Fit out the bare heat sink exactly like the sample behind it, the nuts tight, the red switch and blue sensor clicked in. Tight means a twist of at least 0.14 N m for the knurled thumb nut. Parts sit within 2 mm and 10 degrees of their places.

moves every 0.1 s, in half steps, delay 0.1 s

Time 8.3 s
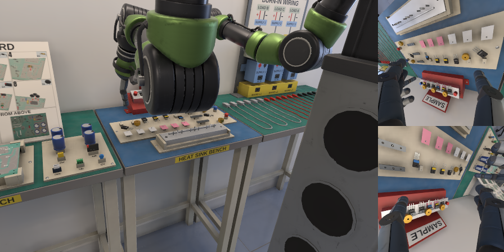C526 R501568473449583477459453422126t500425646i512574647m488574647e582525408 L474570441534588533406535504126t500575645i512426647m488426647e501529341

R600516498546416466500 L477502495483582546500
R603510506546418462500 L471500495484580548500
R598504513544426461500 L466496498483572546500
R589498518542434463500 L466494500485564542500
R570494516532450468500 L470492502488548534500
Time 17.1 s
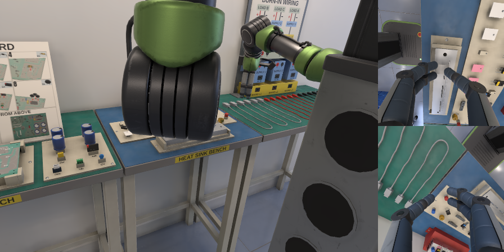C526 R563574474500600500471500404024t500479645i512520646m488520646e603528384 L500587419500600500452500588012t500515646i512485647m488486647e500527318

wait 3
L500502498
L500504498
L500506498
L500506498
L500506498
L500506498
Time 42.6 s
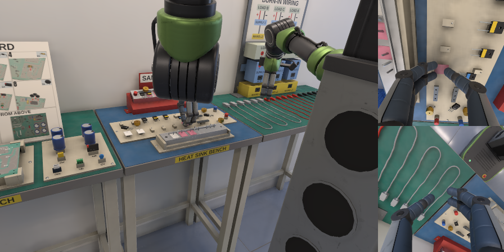C526 R583574477500600500471500404024t500479645i512520646m488520646e603528378 L508595452500600500452500588012t500515646i512485647m488485647e504528351

L502482498
L507480493
L517476488
L534470480
L551466472
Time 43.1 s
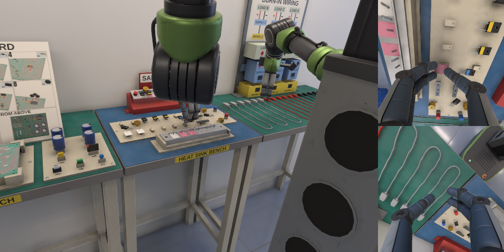C526 R583574477500600500471500404024t500479645i512520646m488520646e603528378 L510590450500600500452500588012t500515646i512485647m488485647e504528350

L570468460
L581474452
L583484452
L575494457
L560498465
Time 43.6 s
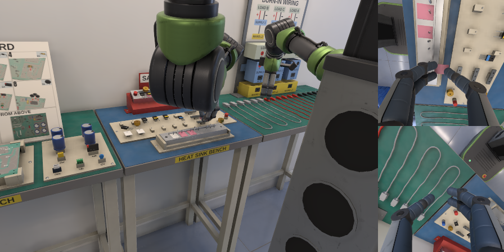C526 R583574477500600500471500404024t500479645i512520646m488520646e603528378 L526585441500600500452500588012t500515646i512485647m488485647e505528344

L545500473
L528502483
L517504488
L507504493
L504504496
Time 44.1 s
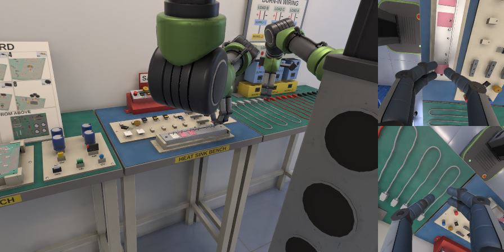C526 R583574477500600500471500404024t500479645i512520646m488520646e603528378 L533586437500600500452500588012t500515646i512485647m488485647e505528343

hold
L500502498
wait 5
L500500498
L500502498
L500506498
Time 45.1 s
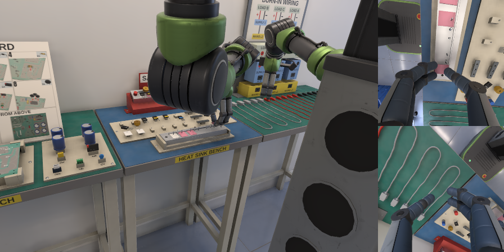C526 R583574477500600500471500404024t500479645i512520646m488520646e603528378 L533587437500600500452500588012t500515646i512485647m488485647e505528343

L500508498
L500508498
L500506498
L500504498
hold
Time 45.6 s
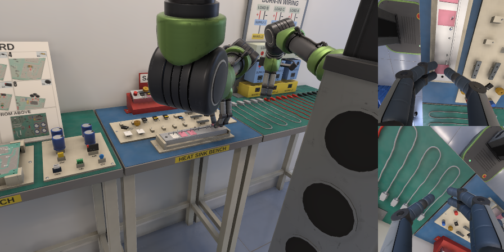C526 R583574477500600500471500404024t500479645i512520646m488520646e603528378 L533588437500600500452500588012t500515646i512485647m488485647e505528344

hold
L500500498t500496498
Lt500498499i500501499m500502499
Lt500503499i500498499m500498499
Lt500506500i500495500m500495500
L500498498t500507500m500494500
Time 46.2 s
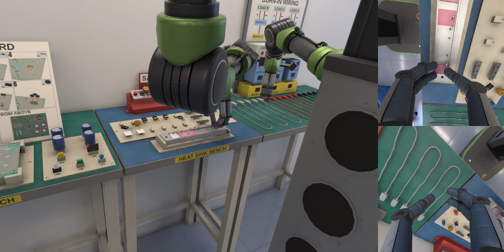C526 R583574477500600500471500404024t500479645i512520646m488520646e603528378 L533589437500600500452500588014t500515645i512484646m488485646e505528344

Lm500496500
Lt500502500
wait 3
L500496498
hold
L500492498
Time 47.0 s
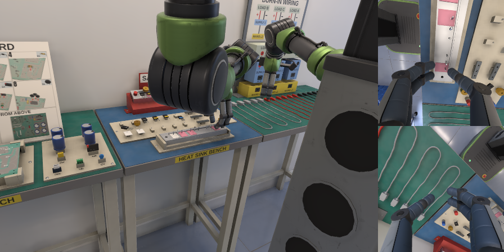C526 R583574477500600500471500404024t500479645i512520646m488520646e603528378 L533588437500600500452500588024t500521645i512480647m488480646e505528344

L500490498
L498488498
L492488497
L481488496
L465490494
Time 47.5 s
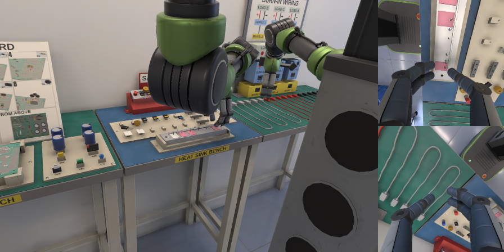C526 R583574477500600500471500404024t500479645i512520646m488520646e603528378 L532586438500600500452500588024t500521645i512480647m488480646e505528343

L447494492
L422498489
L398500486
L381500484
L373498485
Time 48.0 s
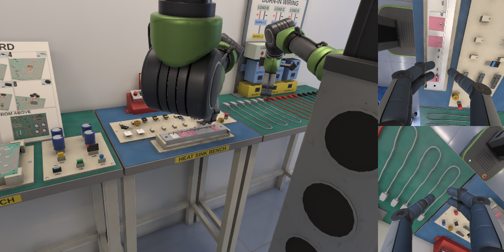C526 R583574477500600500471500404024t500479645i512520646m488520646e603528378 L517586436501600500452501588024t500521645i512480647m488480646e502529336

L371500485
L371504485
L377510484
L384516486
L396518486500502502500
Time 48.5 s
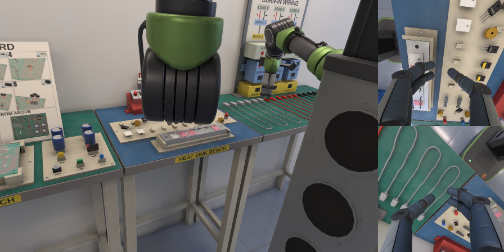C526 R583574477500600500471500404024t500479645i512520646m488520646e603528378 L489587433501600500452501588024t500521645i512480647m488480646e503528332

L410518488
L428514490
L447512492
L465508494
L481508496
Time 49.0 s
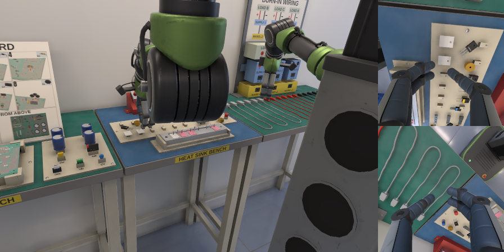C526 R583574477500600500471500404024t500479645i512520646m488520646e603528378 L472590432501600500453501588024t500521645i512480647m488480646e503529333

L494508497
L498506498
hold
L500500500
hold
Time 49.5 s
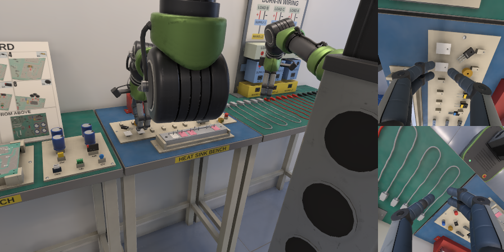C526 R583574477500600500471500404024t500479645i512520646m488520646e603528378 L470592432500600500453500588024t500521645i512480647m488480646e503529334

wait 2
L502504500500498500500
L502510500
L502514500
L502516498
L502514498
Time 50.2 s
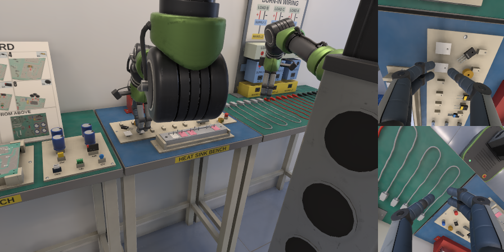C526 R583574477500600500471500404024t500479645i512520646m488520646e603528378 L471594432500600500452500588024t500521645i512480647m488480646e503529334

L502510498
hold
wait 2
Lt500496500i500504500m500504500
Li500505500
Lt500495500i500505500m500504500
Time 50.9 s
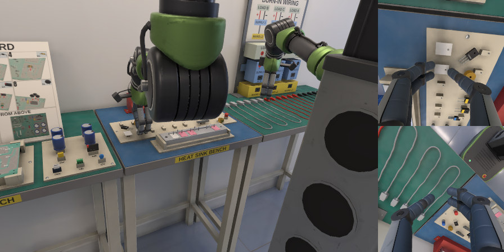C526 R583574477500600500471500404024t500479645i512520646m488520646e603528378 L471595432500600500452500588021t500520645i512481647m488482646e503529334

Lt500495500i500505500m500505500
Lt500495500i500505500
L500500498t500495500i500505500m500504500
Lt500501500i500506500m500499500
Lt500497499i500503499m500503499
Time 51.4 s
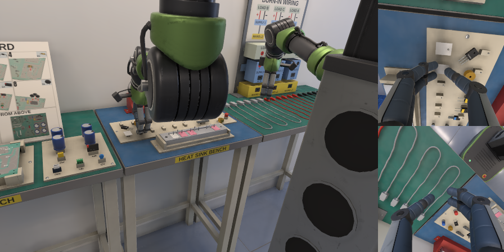C526 R583573477500600500471500404024t500479645i512520646m488520646e603528378 L471595432500600500452500588012t500515646i512486647m488485647e503529334

Lt500495498i500504498m500504499
Lm500504499
hold
hold
L500500498
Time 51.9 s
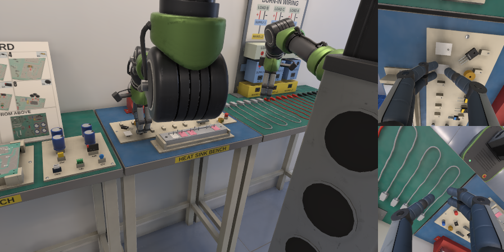C526 R583574477500600500471500404024t500479645i512520646m488520646e603528378 L471595432500600500452500588012t500515646i512486647m488485647e503529334

L500498498
L500496498
L500492498
R502498498 L502486498
L504480500
L516478498
L532478498
L556474497
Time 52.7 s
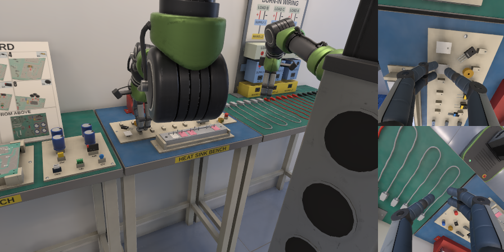C526 R583573477500600500471500404024t500479645i512520646m488520646e603528378 L472592432500600500452500588012t500515646i512486647m488485647e503529333

L580470497
L604470494
L620474494
L628482495
L626490495
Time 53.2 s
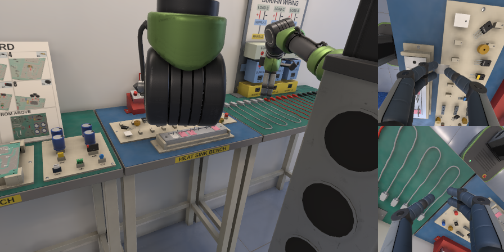C526 R583573477500600500471500404024t500479645i512520646m488520646e603528378 L492586431500600500452500588012t500515646i512486647m488485647e502528329

L616496494
L604498494
L584500494
L566500496
L544502499
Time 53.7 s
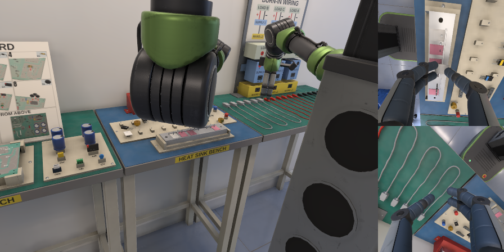C526 R583573477500600500471500404024t500479645i512520646m488520646e603528378 L515585430500600500452500588012t500515646i512486647m488485647e501528331

L526502499
L512504497
L506504497
L502504498
hold
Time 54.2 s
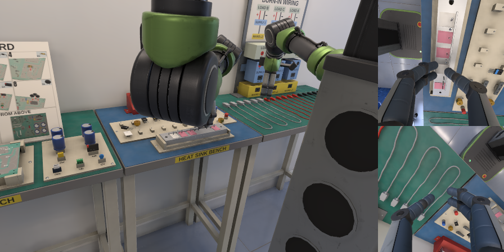C526 R583573477500600500471500404024t500479645i512520646m488520646e603528378 L520586430500600500452500588012t500515646i512486647m488485647e501529333

hold
L500500498
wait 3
L500500498
L500502498
L500504498
L500506498
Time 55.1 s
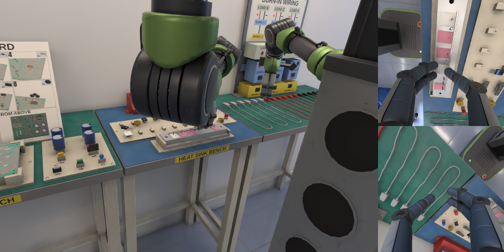C526 R583573477500600500471500404024t500479645i512520646m488520646e603528378 L520587430500600500452500588012t500515646i512486647m488485647e501529333

L500508498
L500508498
hold
hold
hold
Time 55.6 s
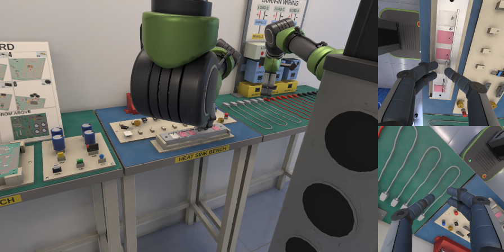C526 R583573477500600500471500404024t500479645i512520646m488520646e603528378 L519589430500600500452500588012t500515646i512486647m488485647e501529333

hold
Lt500498499i500502499m500502499
Lt500502499i500498499m500498499
Lt500505500i500495500m500496500
Lm500495500
Li500496500
L502498498m500498500
hold
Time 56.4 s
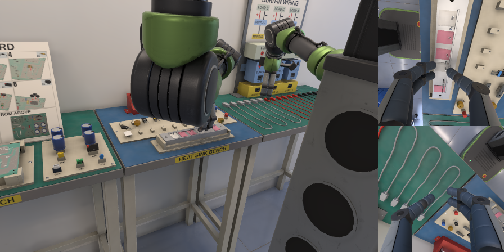C526 R583573477500600500471500404024t500479645i512520646m488520646e603528378 L519589430500600500452500588022t500520646i512481647m488481647e501529333

L502496498
L500494498
L500492498
L500488498
L500486496
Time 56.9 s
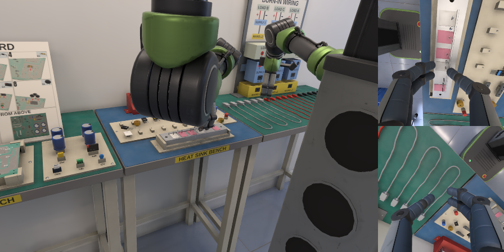C526 R583573477500600500471500404024t500479645i512520646m488520646e603528378 L520587430500600500452500588022t500520646i512481647m488481647e501529333

L495486495500492500500
L489488491500484500500
L478490486500472500500
L470492481500460502500
R498500496 L457492475500442502500
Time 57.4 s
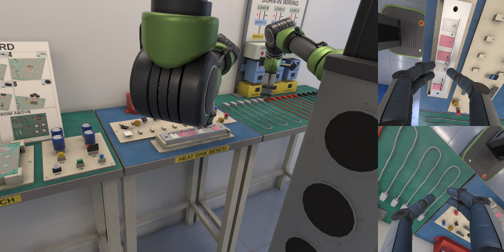C526 R583573477500600500471500404024t500479645i512520646m488520646e603528378 L516585428500600500440500580022t500520646i512481647m488481647e501528332

R493500495500498500500 L446492468500426500500
R487500491 L437492465500416500500
R481500490502496500500 L435492463500412500500
R472502485502494500500 L435492463500412502500
R461504480500492500500 L435490461500412502500
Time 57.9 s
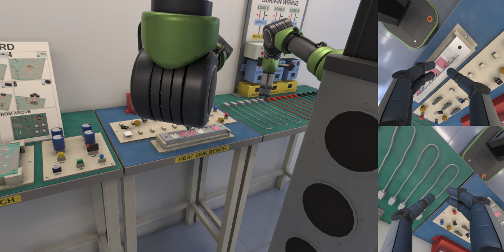C526 R580574476500600500473500404024t500479645i512520646m488520646e604528378 L503584421501600501405501532022t500520646i512481647m488481647e501528331

R440508473500488500500 L435488461508410501500
R419510463500486502500 L435488459516410500500
R400512455500482502500 L435488459524410499500
R389514449500478502500 L435488459528412499500
R383514447500478500500 L435486459530412496500
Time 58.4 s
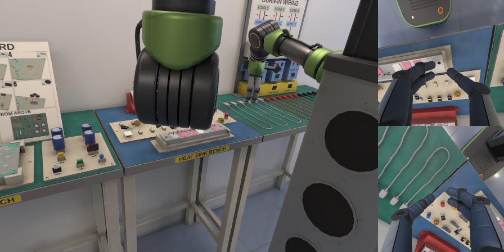C526 R562576468500600500484500401024t500479645i512520646m488520646e606528379 L489581414498599513406503466022t500520646i512481647m488481647e502528326

R381516448500478500500 L435486459530412496500
R381516448498478500500 L435486459532412496500
R381516448498476502500 L437488459532414494500
R379514448498476502500 L437488461529414493500
R381514448500478502500 L437488461527414491500
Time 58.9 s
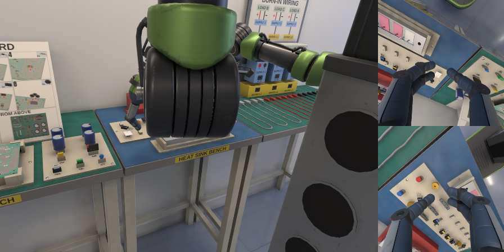C526 R536580458501600500502500400024t500479645i512520646m488520646e603529386 L474578406488594532447521418022t500520646i512481647m488481647e506527317

R381516448500478502500 L437490461525416489500
R381516448498478502500 L437490461525416487500
R381516448498476502500 L437490461527418487500
R381514448498476502500 L437488461527418487500
R381514446500478502500 L437488463529418489500
